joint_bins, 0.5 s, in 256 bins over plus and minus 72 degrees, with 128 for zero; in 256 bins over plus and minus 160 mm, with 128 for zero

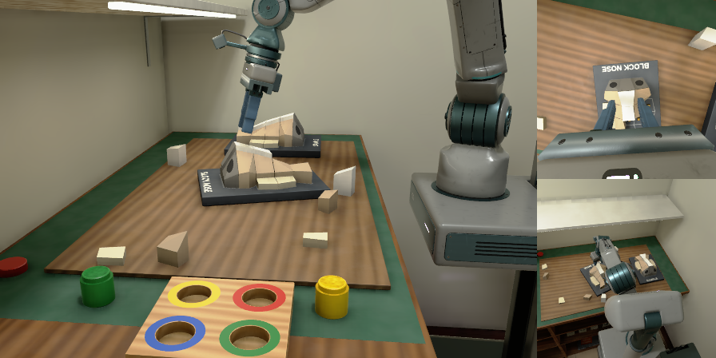R joints -65 23 -61 106 29 51 -26, 545 143 145, 24 7 -97, 31 -95 0, 39. Torso joints 389. Base. Camera 374 1103 334, 12 -95 -30, -99 -13 0

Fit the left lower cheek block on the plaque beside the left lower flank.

128 128 128 128 128 128 128 90 128 70 130 118
